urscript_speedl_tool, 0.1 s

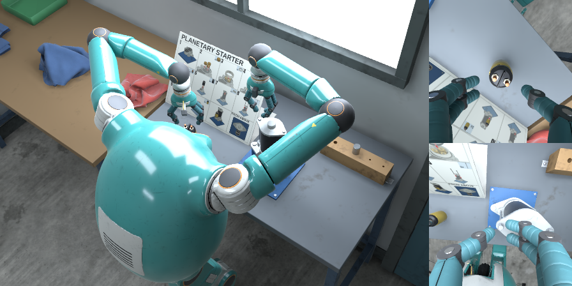R 60 1204 1106, 0 100 1, 87 0 -49, 15, tips 0 -17 145, 12 15 146, -12 16 147. L -202 1344 1205, 0 100 1, -100 0 -3, 62, tips 0 40 146, 12 -39 147, -12 -39 147. Base. Camera 1465, -6 78 63, 100 8 0

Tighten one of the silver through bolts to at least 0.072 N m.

speedl(in_tool([0.000, 0.000, 0.000, 0.00, 0.00, 0.00]), a=5) # right
rq_move(223) # right
set_thumb([0.000, 0.000, 0.000]) # right
set_index([0.000, 0.000, 0.000]) # right
set_middle([0.000, 0.012, 0.001]) # right
speedl(in_tool([0.000, 0.000, 0.000, 0.00, 0.00, 0.00]), a=5) # left
rq_move(129) # left
set_thumb([0.000, 0.000, 0.000]) # left
set_index([0.000, 0.000, 0.000]) # left
set_middle([0.000, 0.000, 0.000]) # left
set_base([0.000, 0.000, 0.00])
